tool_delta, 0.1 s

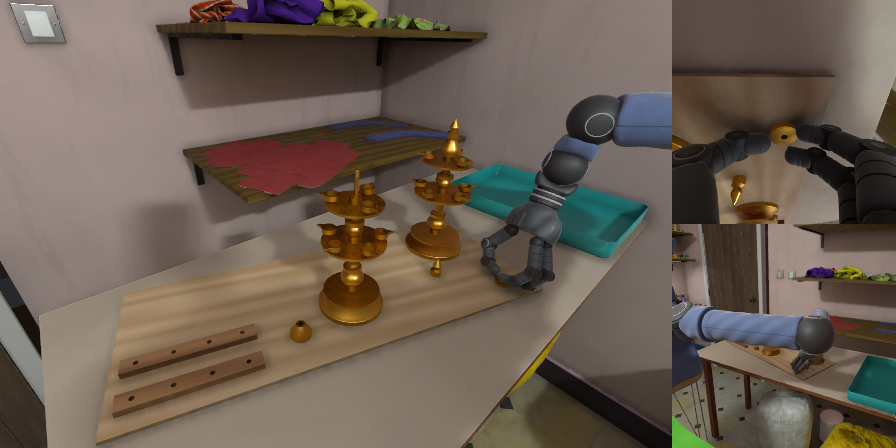R 372 458 578, -34 91 -23, 37 -10 -93, 22, tips 0 -27 158, 15 23 160, -15 12 160. Camera 478, 1 49 87, 100 -2 0

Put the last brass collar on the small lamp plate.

R500500500500500500498t500500501i500500499m500495500
